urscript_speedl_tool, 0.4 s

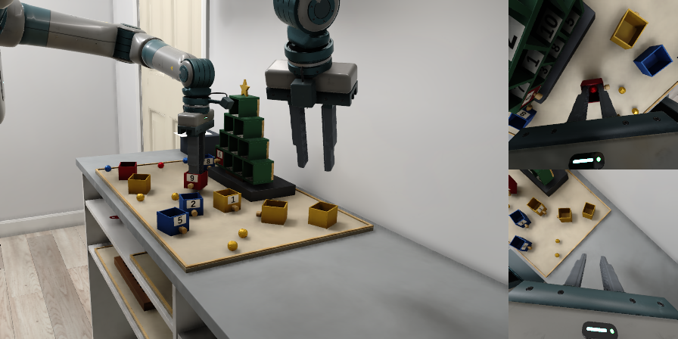R 108 189 762, 16 93 34, 91 0 -42, 34. L -139 341 1173, -1 100 1, -27 0 -96, 23. Base. Camera 395, 1 26 96, 100 -3 0

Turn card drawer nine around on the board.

speedl(in_tool([0.000, 0.000, 0.000, 0.00, 0.00, 0.00]), a=5) # right
rq_move(187) # right
speedl(in_tool([0.028, 0.004, 0.024, -0.01, 0.01, 0.27]), a=5) # left
rq_move(219) # left
set_base([0.000, 0.000, 0.000])
